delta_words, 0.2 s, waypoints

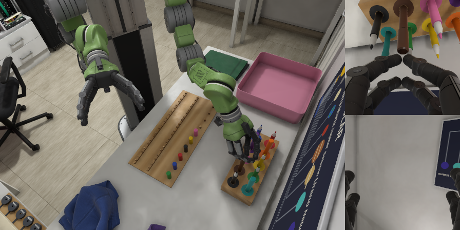R -186 449 363, 33 21 -92, 93 10 35, 126, tips 18 -74 147, 18 74 147, -18 74 147, -18 -74 147. L 195 692 345, 39 81 -44, 76 0 66, 1, tips 19 8 147, 18 -9 147, -18 -9 147, -18 6 147. Base. Camera 1634, -6 80 60, 100 7 0

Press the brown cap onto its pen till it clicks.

R right 0r500500500 L down 2 close 1t500497500i500504500m500503500r500497499 B500500500
